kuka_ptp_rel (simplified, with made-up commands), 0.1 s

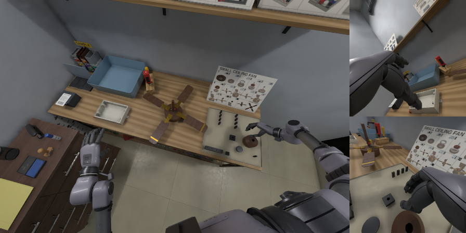R joints -26 65 64 138 -47 -57, 272 -593 117, 0 47 -88, 100 0 0, 29, tips 15 25 124, 22 68 125, 5 69 125, -13 69 122, -33 70 110. L joints -25 17 131 12 -23 4, 447 280 327, 70 -12 -71, -70 12 -71, 96, tips 15 12 123, 26 -105 124, 5 -106 125, -16 -106 122, -40 -102 103. Torso joints 625. Base. Head -18 66. Camera 216 -19 915, 39 -13 -91, -31 -95 0

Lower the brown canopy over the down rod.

R: PTP_REL {A1 0.11, A2 -0.04, A3 0.01, A4 -0.13, A5 0.00, A6 0.09}
R: GRIP(29.3)
L: PTP_REL {A1 0.11, A2 0.02, A3 -0.05, A4 0.02, A5 -0.03, A6 0.00}
SET_base({forward -8.5, left -6.3, turn_left -1.09})
